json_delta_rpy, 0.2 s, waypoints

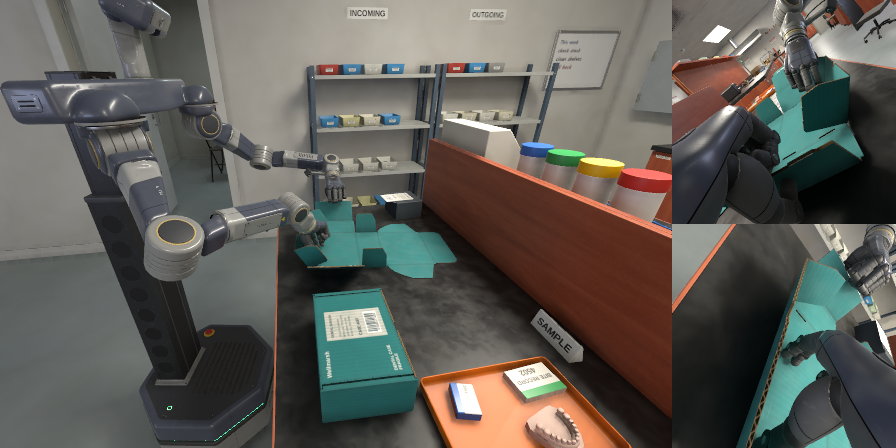R 483 -46 837, 27 1 -96, 4 100 3, 91, tips 15 -6 124, 24 100 125, 6 99 125, -10 40 66, -22 40 59. L 523 209 875, 6 -48 -87, -11 87 -49, 4, tips 17 -24 106, 21 -42 63, 6 -44 74, -10 -40 66, -21 -39 60. Base. Camera 568 -869 1337, -3 90 -44, 100 2 -2

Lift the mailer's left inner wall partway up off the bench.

{"right": {"position": {"x": 0.6, "y": -2.5, "z": -17.5}, "rotation": {"roll": -0.2, "pitch": 0.5, "yaw": 0.0}, "grip": 0.80, "thumb": {"thumb_x": 9.0, "thumb_y": 16.2, "thumb_z": 2.5}, "index": {"index_x": 0.9, "index_y": -10.5, "index_z": 2.0}, "middle": {"middle_x": 0.0, "middle_y": 0.3, "middle_z": 0.2}, "ring": {"ring_x": -0.1, "ring_y": 0.0, "ring_z": -0.4}, "little": {"little_x": 0.2, "little_y": 0.0, "little_z": 0.0}}, "left": {"position": {"x": 0.8, "y": 16.0, "z": -23.2}, "rotation": {"roll": 4.5, "pitch": 0.9, "yaw": 0.0}, "thumb": {"thumb_x": 0.0, "thumb_y": -0.3, "thumb_z": 0.0}, "index": {"index_x": 0.0, "index_y": -0.1, "index_z": 0.0}, "middle": {"middle_x": 0.0, "middle_y": 0.0, "middle_z": 0.1}, "ring": {"ring_x": -0.3, "ring_y": -0.1, "ring_z": 0.4}, "little": {"little_x": 0.2, "little_y": 0.1, "little_z": 0.1}}, "base": {"forward": 0.0, "left": 0.1, "turn_left": 0.0}}
